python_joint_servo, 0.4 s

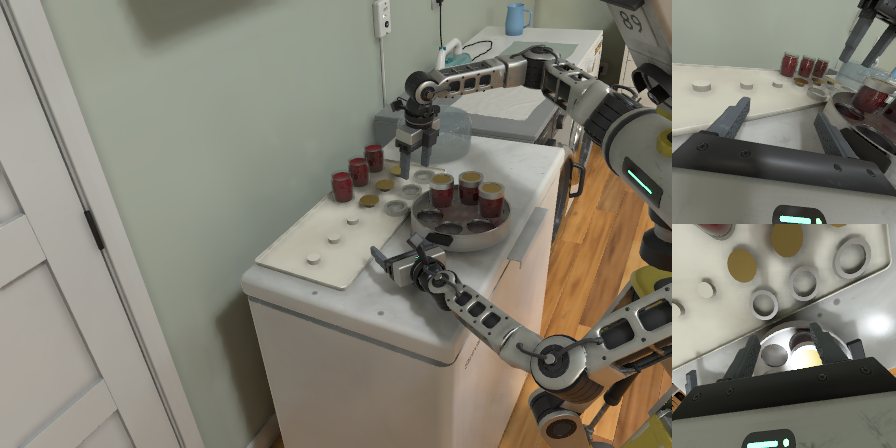R joints 124 83 -122 100 -92 88 62, 398 -473 974, 8 -9 -99, -72 -69 0, 70. L joints 48 -3 -78 66 -20 2 -114, 477 -261 898, 37 -92 -9, -93 -37 0, 90. Torso joints 402. Base. Camera 566 759 1619, 3 -84 -54, -99 3 -10
right.servo_j([2.165, 1.453, -2.136, 1.753, -1.608, 1.528, 1.091])
right.gripper.move(0.070)
left.servo_j([0.834, -0.054, -1.358, 1.144, -0.343, 0.036, -1.997])
left.gripper.move(0.090)
torso.move(0.402)
base.move(0.000, 0.000, 0.000)

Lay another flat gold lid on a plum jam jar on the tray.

right.servo_j([1.937, 1.238, -2.151, 1.454, -1.680, 1.131, 0.871])
